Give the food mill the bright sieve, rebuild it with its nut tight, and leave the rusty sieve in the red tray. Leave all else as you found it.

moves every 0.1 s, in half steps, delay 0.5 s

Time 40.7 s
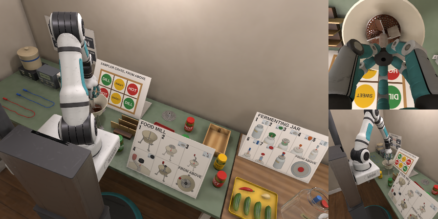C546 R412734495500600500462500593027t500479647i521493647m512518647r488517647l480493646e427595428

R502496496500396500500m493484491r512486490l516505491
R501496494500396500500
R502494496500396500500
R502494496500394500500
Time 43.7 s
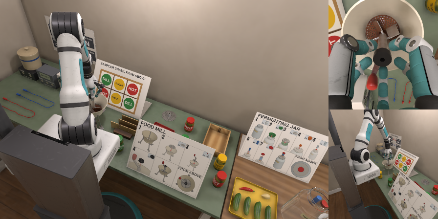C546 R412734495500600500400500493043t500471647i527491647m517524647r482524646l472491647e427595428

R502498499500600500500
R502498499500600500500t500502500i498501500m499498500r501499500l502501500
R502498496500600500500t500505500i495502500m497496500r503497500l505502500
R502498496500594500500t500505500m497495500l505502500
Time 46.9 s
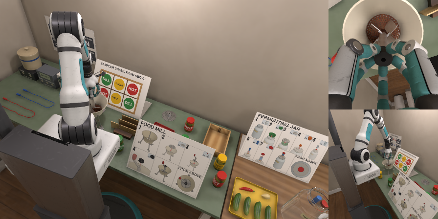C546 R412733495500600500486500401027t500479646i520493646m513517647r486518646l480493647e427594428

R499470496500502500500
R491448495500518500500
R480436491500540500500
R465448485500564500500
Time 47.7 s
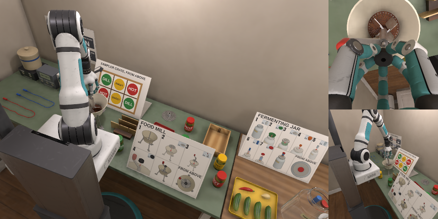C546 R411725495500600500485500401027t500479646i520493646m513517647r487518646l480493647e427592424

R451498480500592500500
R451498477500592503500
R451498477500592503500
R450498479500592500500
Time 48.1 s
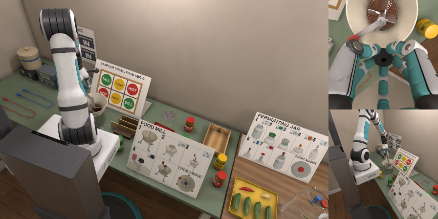C546 R401719491500600500431500427027t500479646i520493647m514517647r487518646l480494646e425589418

R451498480500592500500
R451498480500592500500
R451498480501592502500
R450500479501592502500
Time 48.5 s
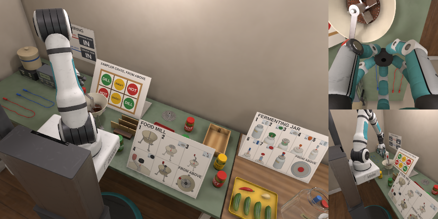C546 R390719487500600500401500488027t500479646i520493647m514517647r487518646l480494646e421589417

R450502479500592503500
R451508480498592501500i483506490r509487492l516506491
R451514480500592500500
R451528480501592502500
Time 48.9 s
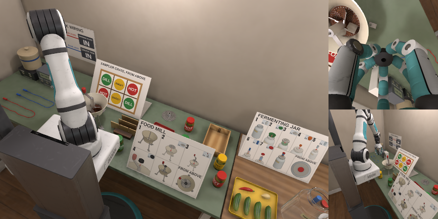C546 R378719484501600500416501554027t500479646i520493647m514517647r487518646l480494646e416589416

R453546479501590502500
R459570481500576500500
R470598488500556500500
R485620491500532503500
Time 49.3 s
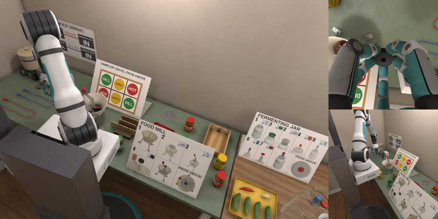C546 R367720480500600500469500595027t500479646i520493646m514517647r487518646l480494646e411591416

R496626495500512503500
R503624498501502502500
R502624499
R503612498
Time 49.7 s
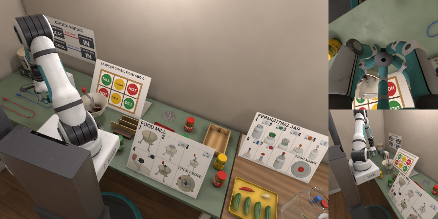C546 R357733476501600500529500596027t500479646i520493646m514517647r487518646l480493646e403596419

R503594498501500502500
R502568499m487486490
R502546499
R502528499
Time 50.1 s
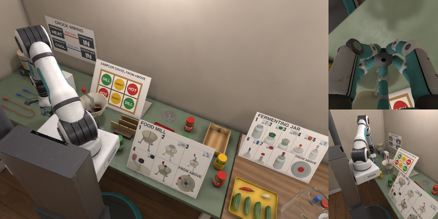C546 R356761476501600499538500592027t500479646i520493646m514517647r487518646l480493646e393612430

R502516499t500510495i484506491m489486491r510488493l515506492
R502508496t500505498i492503496m494493496r505494497l507503496
Rt500499500i500499500m500499500r501500500l500501500
Rm500501500r500501500l499500500
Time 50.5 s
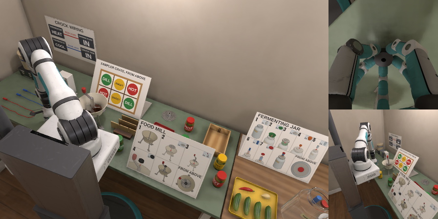C546 R356780476500600500538500592027t500479646i520494646m513517647r487518646l480493646e388627437

R502500499500498500500t500499500i501500500m500501500
Rm500501500r499500500l499500500
Rt500499500i501500500m501501500r499501500
Rt500494499i505498499m504504499r497504499l494498499
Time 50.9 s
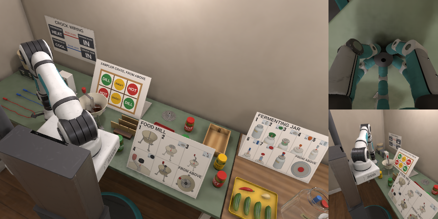C546 R356783476500600500538500592028t500479646i521494646m513518647r486518646l480493646e387630438

Rt500489499i510497499m505507499r495508499l491497499
Rt500489500i510497500m505508499r494508500l490497500
Rt500494501r496505501
Rt500498501m502503500
R500490497i501499500r500501500
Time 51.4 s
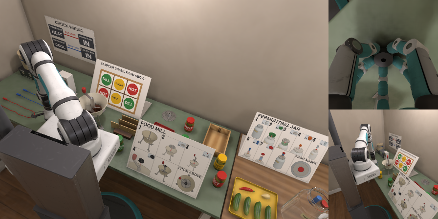C546 R356783476500600500537500593032t500477646i523493647m514519647r485520647l478492647e387631438

R500478497
R500456497
R503428498
R503402498
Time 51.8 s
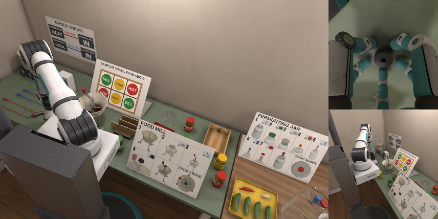C546 R356783476500600500537500593051t500466646i532490646m519527646r480527646l469490646e387631438

R502384499
R500376497
R500372497
R504372499
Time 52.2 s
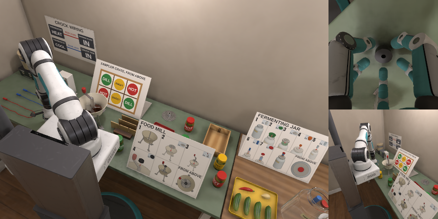C546 R356779476500600500537500593052t500466647i533489646m520528646r480528646l468489646e388627437

R512374503
R532386511
R562402520
R589430531
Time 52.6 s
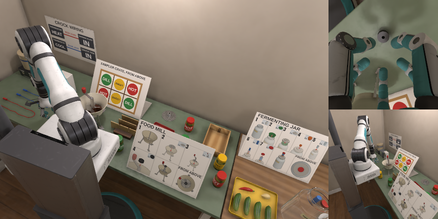C546 R356755476500600500537500593053t500466647i533489646m520528646r480528646l468489646e394610429

R607460538499498498500
R616484540
R619496541
R619498541
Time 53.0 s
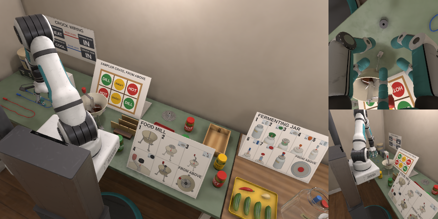C546 R359729477500600501537500593053t500466647i533489646m520528646r480528646l468489646e404595418

R619498541502498499500
R607514535
R582542526
R549568517
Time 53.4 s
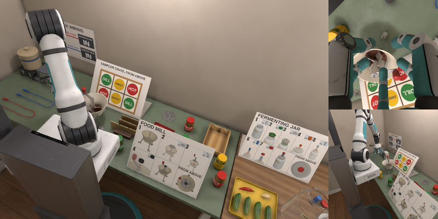C546 R381719484500600500537500593053t500466647i533489646m520528646r480528646l468489646e417589416

R521588507
R504590499t500504500i497501500m498498500r501498500l503501500
R500580497t500505500i494502500m496495500r504495500l504502500
R502564496t500505500i496502500m497497500r505492500l505502500
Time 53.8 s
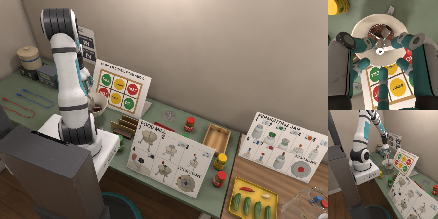C546 R406720493499600500536500593053t500466647i533489646m520528646r480528646l468489646e426589419

R502552496t500505500i496502500m497496500r502496500l505502500
R500536497t500505500i496502500m498496500r503496500l505501500
R500520497i496501500m498496500l504501500
R500508497t500505500i496501500m497496500r503496500l505501500
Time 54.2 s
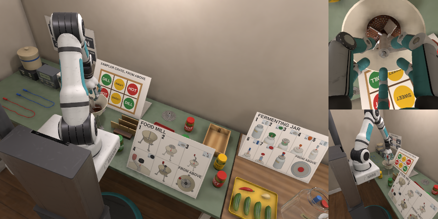C546 R412737495500600500536500593052t500467647i532489646m520527646r480528646l468489647e426597431

Rt500505500i495501500m497497500r503496500l505502500
Rt500505500m497496500r503496500l505502500
Rt500505500i495501500m497496500r503496500l505502500
Rt500505500i495502500m497496500r503496500l505502500
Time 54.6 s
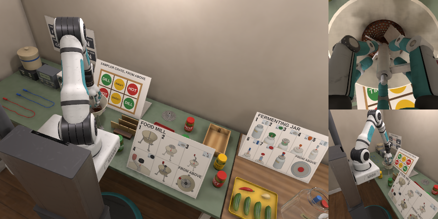C546 R412750495500600500536500593038t500473647i527492646m516523646r484522646l474492647e425603437

Rt500505500i495502500m497496500r503496500l505502500
Rt500505500i495502500m497496500r503496500l505502500
Rt500500499i495502500m500499500r500499500
Rt500500499i495502500m500500499r500500499l501500499
